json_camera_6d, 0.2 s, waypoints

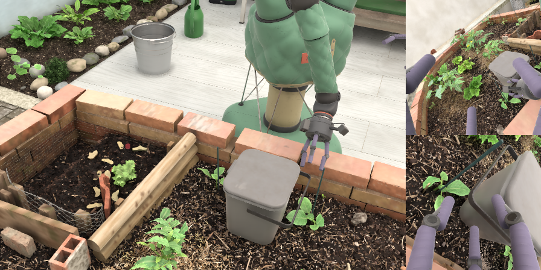R 347 91 1330, -30 91 -30, -33 -39 -86, 56. L 577 -251 1213, -81 39 -44, -59 -46 66, 102. Camera 1034, 3 -80 -60
{"right": {"position": [0.347, 0.091, 1.330], "rotation": [0.894, 0.161, -0.417, -0.331, -0.390, -0.860], "gripper": 0.056}, "left": {"position": [0.577, -0.251, 1.213], "rotation": [-0.058, -0.793, -0.607, -0.588, -0.464, 0.662], "gripper": 0.102}}

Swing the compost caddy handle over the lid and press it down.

{"right": {"position": [0.349, 0.099, 1.331], "rotation": [0.893, 0.157, -0.421, -0.336, -0.390, -0.858], "gripper": 0.056}, "left": {"position": [0.576, -0.251, 1.213], "rotation": [-0.057, -0.794, -0.605, -0.587, -0.464, 0.664], "gripper": 0.102}}
